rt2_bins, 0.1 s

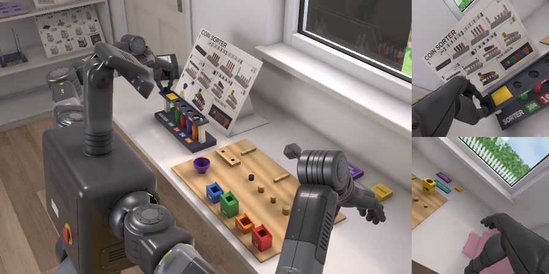R 418 -395 274, 0 0 -100, 100 0 0, 96, tips 15 -12 123, 21 106 124, 4 106 125, -13 107 122, -28 104 102. L 521 619 130, 1 -1 -100, -100 0 -1, 5, tips 15 -32 124, 16 -60 126, 7 -45 63, -10 -42 56, -22 -42 51. Base. Camera -201 -881 985, 43 72 -55, 85 -53 -3

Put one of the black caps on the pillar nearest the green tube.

0 128 128 128 128 128 128 0 128 128 128 128 128 128 128 128 128 128 128 128 128 128 128 128 128 128 128 128 128 238 128 128 128 128 128 128 128 128 128 128 128 128 128 128 128 128 128 128
